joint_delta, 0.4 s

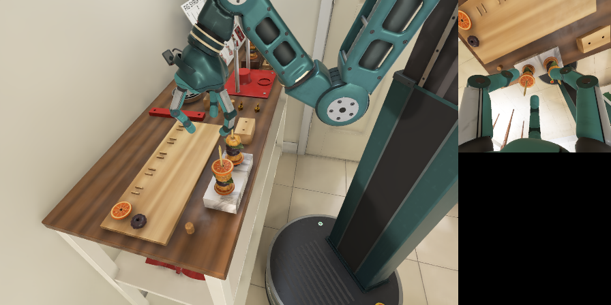R joints 29 8 133 19 -104 162, 391 -136 1036, 0 0 -100, -100 0 0, 61, tips 0 -39 152, 34 19 152, -33 19 152. Torso joints 783. Base. Camera 478 296 1356, -20 -70 -69, -94 34 -7

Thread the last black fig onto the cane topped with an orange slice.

R396559320442636524502t500500500i500500500m500500500 B500500500
